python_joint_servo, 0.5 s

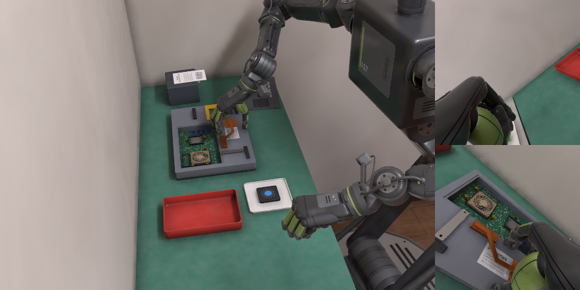R joints 62 67 -89 128 28 -69 83, 418 -257 847, 1 0 -100, 99 -13 1, 64, tips 14 7 125, 23 85 125, 7 87 125, -10 41 61, -22 39 56. L joints 35 97 -53 127 33 -18 58, 447 340 977, 40 -12 -91, -88 25 -42, 0, tips 22 -44 81, 17 -48 125, 6 -44 74, -10 -40 66, -22 -39 60. Torso joints 417. Base. Camera 727 1036 1769, -16 -79 -60, -96 25 -8
right.servo_j([1.091, 1.176, -1.552, 2.236, 0.486, -1.197, 1.442])
right.gripper.move(0.064)
right.move_thumb(0.014, 0.007, 0.125)
right.move_index(0.023, 0.085, 0.125)
right.move_middle(0.007, 0.087, 0.125)
right.move_ring(-0.010, 0.041, 0.061)
right.move_little(-0.022, 0.039, 0.056)
left.servo_j([0.608, 1.700, -0.920, 2.209, 0.575, -0.316, 1.018])
left.gripper.move(0.000)
left.move_thumb(0.022, -0.044, 0.081)
left.move_index(0.017, -0.048, 0.125)
left.move_middle(0.006, -0.044, 0.074)
left.move_ring(-0.010, -0.040, 0.066)
left.move_little(-0.022, -0.039, 0.060)
torso.move(0.417)
base.move(0.000, 0.000, 0.000)

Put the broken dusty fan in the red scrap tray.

right.servo_j([1.104, 1.182, -1.542, 2.250, 0.507, -1.211, 1.432])
right.gripper.move(0.065)
right.move_thumb(0.015, 0.006, 0.125)
right.move_index(0.023, 0.086, 0.125)
right.move_ring(-0.010, 0.041, 0.065)
right.move_little(-0.021, 0.039, 0.060)
left.move_thumb(0.022, -0.045, 0.080)
left.move_little(-0.022, -0.038, 0.060)
